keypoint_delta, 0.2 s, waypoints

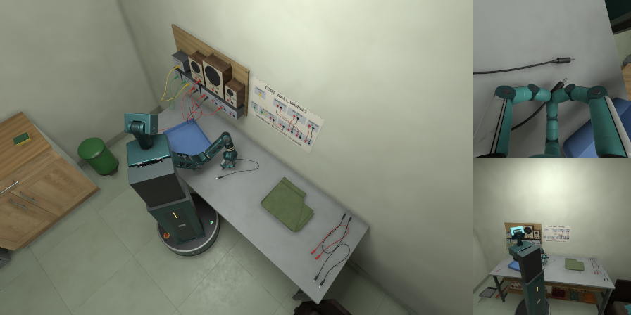R -91 1576 872, -35 88 -33, -92 -25 31, 4, tips 0 -11 136, 8 5 134, -9 5 137. Base. Camera 1620, 0 86 52, 100 0 0

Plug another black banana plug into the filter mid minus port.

R495475482514517550522520547t500507494i494496496m510493491 B500500500
